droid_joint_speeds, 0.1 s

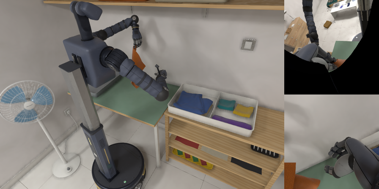R joints 28 41 -58 91 -7 -9 130, 579 -87 1061, 24 88 -41, 96 -27 0, 29, tips 15 25 124, 21 69 125, 4 69 125, -13 69 122, -27 71 109. L joints 79 24 -61 65 104 -108 -80, 553 134 1273, 0 10 -99, 61 79 8, 0, tips 16 -42 126, 25 -53 127, 3 -48 126, -13 -47 122, -28 -49 110. Torso joints 938. Base. Camera -480 -988 1880, 55 58 -60, 68 -73 -9

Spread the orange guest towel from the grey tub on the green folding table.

[0.00, 0.00, 0.00, 0.00, 0.00, 0.00, 0.00, 0.69, 0.000, 0.000, 0.000, 0.000, 0.000, 0.000, 0.000, 0.000, 0.000, 0.000, 0.000, 0.000, 0.000, 0.000, 0.000, 0.00, 0.00, 0.00, 0.00, 0.00, 0.00, 0.00, 1.00, 0.000, 0.000, 0.000, 0.000, 0.000, 0.000, 0.000, 0.000, 0.000, 0.000, 0.000, 0.000, 0.000, 0.000, 0.000, 0.000, 0.000, 0.000, 0.00]
